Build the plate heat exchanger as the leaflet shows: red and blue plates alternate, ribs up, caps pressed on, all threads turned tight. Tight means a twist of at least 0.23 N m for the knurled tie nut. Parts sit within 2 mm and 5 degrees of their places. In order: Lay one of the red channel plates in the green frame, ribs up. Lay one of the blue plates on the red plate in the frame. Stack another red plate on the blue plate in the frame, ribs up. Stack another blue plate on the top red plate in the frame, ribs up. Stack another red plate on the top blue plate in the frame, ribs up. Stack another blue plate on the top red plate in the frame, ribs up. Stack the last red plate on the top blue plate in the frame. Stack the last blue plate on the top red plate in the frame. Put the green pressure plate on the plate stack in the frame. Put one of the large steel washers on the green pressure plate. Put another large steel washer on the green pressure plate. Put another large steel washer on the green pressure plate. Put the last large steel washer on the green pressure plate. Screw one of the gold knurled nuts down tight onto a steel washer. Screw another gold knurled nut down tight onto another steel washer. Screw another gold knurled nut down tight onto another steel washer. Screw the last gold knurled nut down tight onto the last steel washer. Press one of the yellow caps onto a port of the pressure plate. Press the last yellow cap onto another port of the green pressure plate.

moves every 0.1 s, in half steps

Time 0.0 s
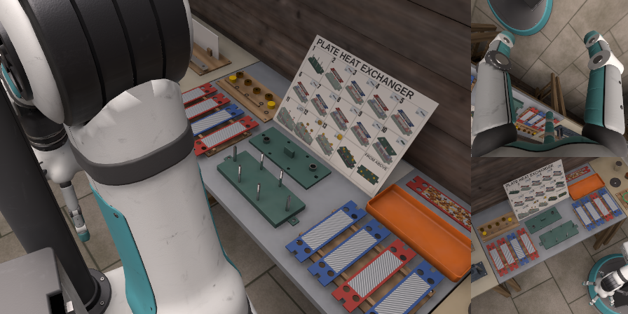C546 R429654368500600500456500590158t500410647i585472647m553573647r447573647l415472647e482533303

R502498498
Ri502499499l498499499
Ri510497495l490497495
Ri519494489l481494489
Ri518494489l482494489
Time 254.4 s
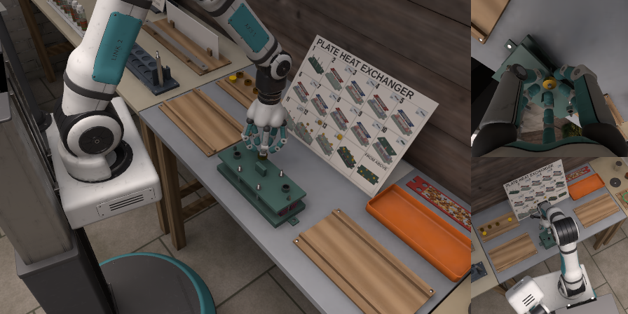C546 R524698454497599488557492418035t500474647i525492646m515520646r483520647l475492647e465562426

R498472583502476500500t500498500i502499500m501502500r500502500l498499500
R498484595504472501500
R498494597506470499500
R498496597506470499500r500501500
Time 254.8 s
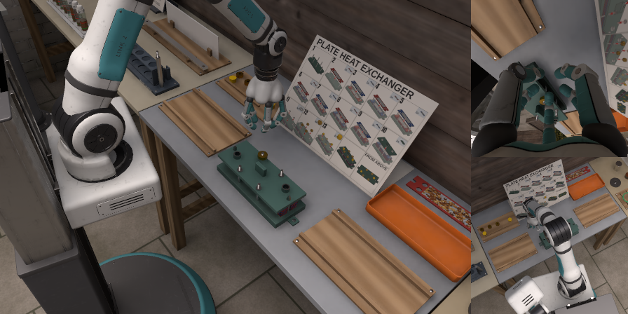C546 R524695475500600491573494432039t500472647i526491646m516522646r483521647l474491647e465564433

R498498597504472501500
R498498597504472501500
R498498597506470501500
R498498597506470501500
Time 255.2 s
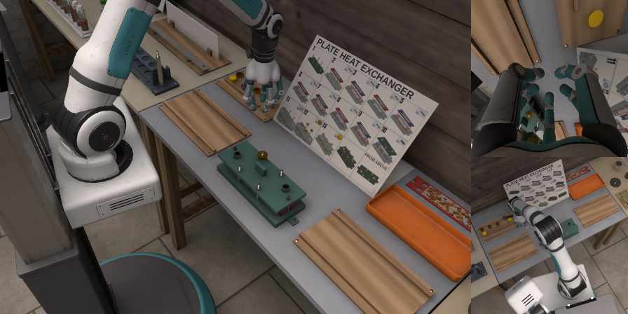C546 R524695498501600493586496450039t500472647i527491646m516522646r484522647l474491647e467569443

R498498597506470501500
R498498597506470501500
R498500597506470501500
R498504597506470501500
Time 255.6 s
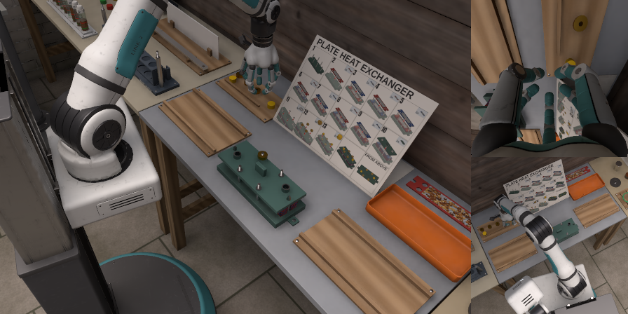C546 R524696520501600496596498471039t500472647i527491646m516522646r484522647l474491647e469577453

R500512597506472501500
R498520595506472501500
R498534583504476501500
R499550565504480501500
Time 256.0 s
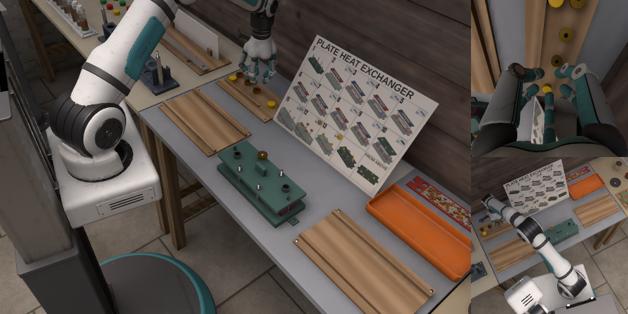C546 R524702540500600499600500490039t500472647i527491646m516522646r484522647l474491647e471590465

R499552540504486501500
R499542516
R500524502
hold
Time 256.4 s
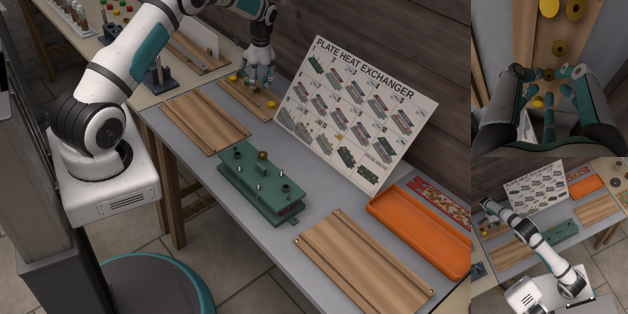C546 R524710544500600500600500495039t500472647i527491646m516522646r484522647l474491647e473598470

hold
hold
hold
R499508496
R497518495
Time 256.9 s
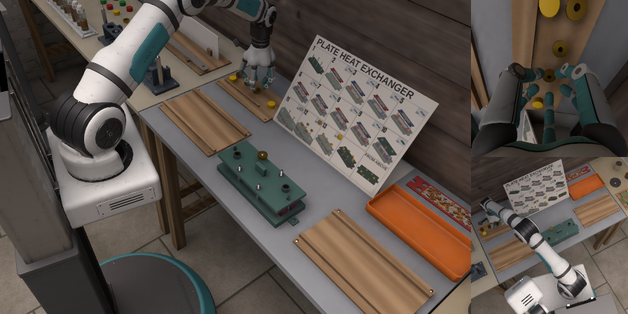C546 R524712544500600500600500495039t500472647i527491646m516522646r484522647l474491647e473598470

R498524498500498500500
R498524500
R498522498500500500500
R499516496
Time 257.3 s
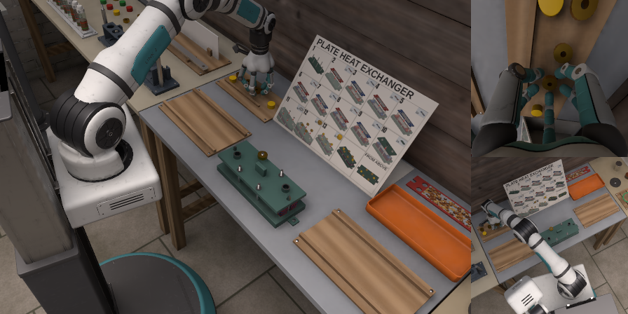C546 R523717544500600500600500495039t500472647i527491646m516522646r484522647l474491647e474602471

hold
hold
Rt500502500i499500500m500499500r502498500l502501500
Rt500506500i496501500m498496500r503496500l505502500
Rr503496500
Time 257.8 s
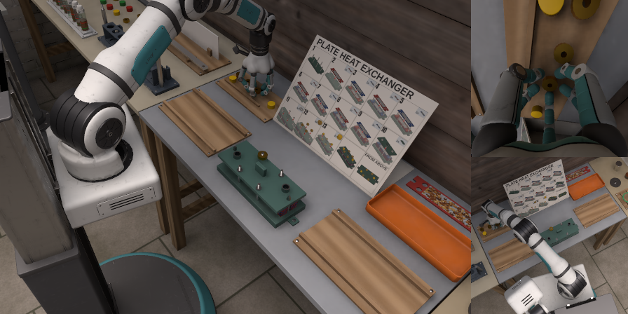C546 R523718544500600500600500495038t500473647i526491646m516522646r484521647l474492647e474602472

Rt500506500i496502500m497497500r503495500l505502500
Rt500506500i495502500m497497500r504495500l505502500
Rt500505500m497497500r504495500l505502500
Rt500506500i495501500m497496500r504495500l505501500
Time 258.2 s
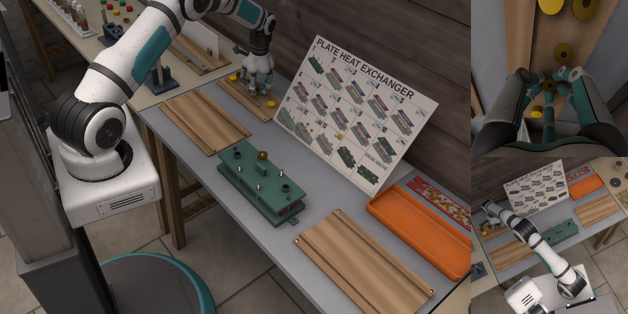C546 R523718544500600500600500495025t500481647i521493647m513518647r488516647l481494647e474602472

Rt500500499i495501500m501500500r501499499l506501500
Rt500503498i498501499m498498499r503496498l503501499
Rt500507496i494502496m495494496r506492495l507503496
Rt500510495i489503494m492490494r508489493l511504493
Rt500511495i487504493m492488493r509488492l512504492
